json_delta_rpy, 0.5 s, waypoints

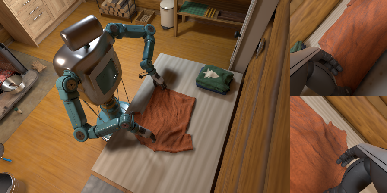R 533 -233 54, 1 0 -100, 100 8 0, 70, tips 15 5 124, 21 88 125, 4 92 125. L 430 182 16, 1 0 -100, -99 11 -1, 40, tips 15 -19 124, 21 -74 125, 4 -74 125. Base. Camera 846 -587 1223, -33 45 -83, 89 45 -11

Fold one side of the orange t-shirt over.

{"right": {"position": {"x": -56.2, "y": 26.8, "z": 14.0}, "rotation": {"roll": -0.2, "pitch": 0.0, "yaw": -1.2}, "grip": 0.45, "thumb": {"thumb_x": -0.1, "thumb_y": 13.8, "thumb_z": 0.2}, "index": {"index_x": 0.0, "index_y": -14.0, "index_z": 0.2}, "middle": {"middle_x": 0.0, "middle_y": -16.7, "middle_z": 0.2}}, "left": {"position": {"x": -0.2, "y": 0.3, "z": -0.6}, "rotation": {"roll": -0.1, "pitch": 0.5, "yaw": -0.7}, "thumb": {"thumb_x": -0.5, "thumb_y": 0.2, "thumb_z": 0.0}, "index": {"index_x": 0.3, "index_y": -0.3, "index_z": 0.1}, "middle": {"middle_x": 0.0, "middle_y": -0.1, "middle_z": -0.1}}, "base": {"forward": 0.1, "left": 0.0, "turn_left": 0.0}}
